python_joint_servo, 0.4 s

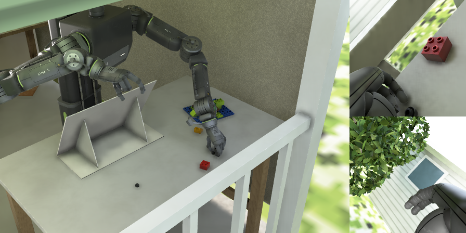R joints 127 98 -102 128 79 -48 23, 468 -343 414, 48 13 -87, 84 22 50, 69, tips 13 -1 104, 20 80 105, 5 80 105, -8 34 55, -18 33 50. L joints 73 11 -110 61 53 -32 52, 614 -3 1, 0 0 -100, -90 44 0, 15, tips 14 -20 91, 14 -58 92, 5 -37 62, -8 -34 55, -18 -33 50. Torso joints 762. Base. Camera 1178 -1262 1077, -43 72 -55, 86 51 0
right.servo_j([2.210, 1.714, -1.788, 2.239, 1.373, -0.838, 0.396])
right.gripper.move(0.069)
right.move_thumb(0.013, -0.001, 0.104)
right.move_index(0.020, 0.080, 0.105)
right.move_middle(0.005, 0.080, 0.105)
right.move_ring(-0.008, 0.034, 0.055)
right.move_little(-0.018, 0.033, 0.050)
left.servo_j([1.267, 0.194, -1.925, 1.070, 0.919, -0.560, 0.910])
left.gripper.move(0.015)
left.move_thumb(0.014, -0.020, 0.091)
left.move_index(0.014, -0.058, 0.092)
left.move_middle(0.005, -0.037, 0.062)
left.move_ring(-0.008, -0.034, 0.055)
left.move_little(-0.018, -0.033, 0.050)
torso.move(0.762)
base.move(0.000, 0.000, 0.000)

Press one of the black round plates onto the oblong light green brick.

right.move_middle(0.005, 0.081, 0.106)
left.servo_j([1.256, 0.186, -1.924, 1.055, 0.911, -0.553, 0.911])
left.gripper.move(0.010)
left.move_thumb(0.014, -0.024, 0.091)
left.move_index(0.015, -0.054, 0.092)
left.move_little(-0.018, -0.033, 0.049)
